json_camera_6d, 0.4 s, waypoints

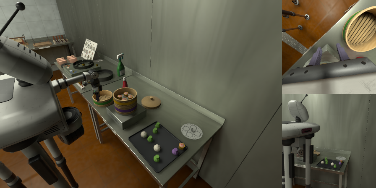R -361 34 1221, 1 83 56, -17 -55 82, 48. Base. Camera 872, -1 -83 -56
{"arm": {"position": [-0.361, 0.034, 1.221], "rotation": [-0.986, 0.102, -0.134, -0.168, -0.548, 0.819], "gripper": 0.048}, "base": [0.000, 0.000, 0.000]}

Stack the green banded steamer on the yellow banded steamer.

{"arm": {"position": [-0.360, 0.034, 1.223], "rotation": [-0.986, 0.101, -0.135, -0.168, -0.546, 0.821], "gripper": 0.048}, "base": [0.033, 0.055, 0.002]}
